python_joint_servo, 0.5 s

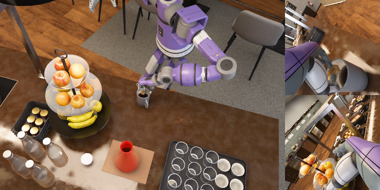R joints 105 39 -49 136 -124 90 -29, 405 -6 1420, 43 87 -25, 86 -47 -18, 96, tips 15 -12 123, 21 106 124, 4 106 125, -13 107 122. L joints 104 99 -117 135 69 -33 -23, 323 290 1003, 26 15 -95, -54 84 -1, 7, tips 18 -31 107, 19 -61 109, 6 -45 63, -10 -44 55. Torso joints 522. Camera 754 954 2225, -29 -45 -85, -88 48 4
right.servo_j([1.833, 0.688, -0.849, 2.367, -2.162, 1.570, -0.505])
right.gripper.move(0.096)
right.move_thumb(0.015, -0.012, 0.123)
right.move_index(0.021, 0.106, 0.124)
right.move_middle(0.004, 0.106, 0.125)
right.move_ring(-0.013, 0.107, 0.122)
left.servo_j([1.819, 1.735, -2.034, 2.359, 1.207, -0.569, -0.400])
left.gripper.move(0.007)
left.move_thumb(0.018, -0.031, 0.107)
left.move_index(0.019, -0.061, 0.109)
left.move_middle(0.006, -0.045, 0.063)
left.move_ring(-0.010, -0.044, 0.055)
torso.move(0.522)

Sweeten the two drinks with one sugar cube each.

left.servo_j([1.822, 1.739, -2.026, 2.363, 1.217, -0.576, -0.406])
left.gripper.move(0.008)
left.move_thumb(0.018, -0.030, 0.107)
